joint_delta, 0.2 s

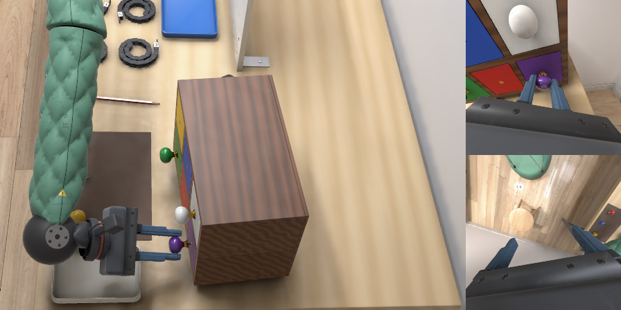R joints 107 27 -85 122 -71 93 -84, 541 48 400, 0 0 -100, 0 100 0, 110. L joints 85 37 -114 77 24 -92 -87, 982 463 72, 44 84 -31, 72 -54 -43, 29. Torso joints 678. Camera 1497 42 1222, -42 43 -80, 61 79 10

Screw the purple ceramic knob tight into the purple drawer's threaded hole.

L536485435500538518236496
